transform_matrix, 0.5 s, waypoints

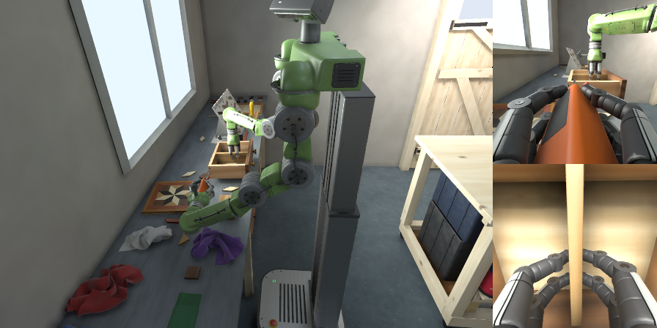R 379 -451 911, -3 1 -100, 3 -100 -1, 7, tips 18 -10 145, 18 13 146, -18 12 146, -18 -11 145. L 469 -73 973, 4 -100 2, -100 -4 0, 15, tips 21 14 144, 18 -17 145, -18 -19 145, -18 18 145. Base. Camera 120 989 1729, 12 -85 -51, -99 -11 -5
right matrix: 0.999 0.030 -0.030 0.379 0.031 -1.000 0.006 -0.451 -0.029 -0.006 -1.000 0.911; gripper: 0.007; thumb: 0.018 -0.010 0.145; index: 0.018 0.013 0.146; middle: -0.018 0.012 0.146; ring: -0.018 -0.011 0.145
left matrix: 0.000 -0.999 0.035 0.469 0.016 -0.035 -0.999 -0.073 1.000 0.000 0.016 0.973; gripper: 0.015; thumb: 0.021 0.014 0.144; index: 0.018 -0.017 0.145; middle: -0.018 -0.019 0.145; ring: -0.018 0.018 0.145
base: 0.000 0.000 0.000

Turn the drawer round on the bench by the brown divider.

right matrix: 0.999 0.033 -0.031 0.379 0.034 -0.999 0.006 -0.450 -0.030 -0.007 -1.000 0.915; gripper: 0.000; thumb: 0.018 0.025 0.121; index: 0.018 -0.036 0.106; middle: -0.018 -0.036 0.106; ring: -0.018 0.036 0.106
left matrix: 0.000 -0.999 0.035 0.468 0.014 -0.035 -0.999 -0.073 1.000 0.000 0.014 0.974; gripper: 0.001; thumb: 0.019 -0.016 0.125; index: 0.017 0.028 0.112; middle: -0.019 0.028 0.111; ring: -0.019 -0.029 0.111
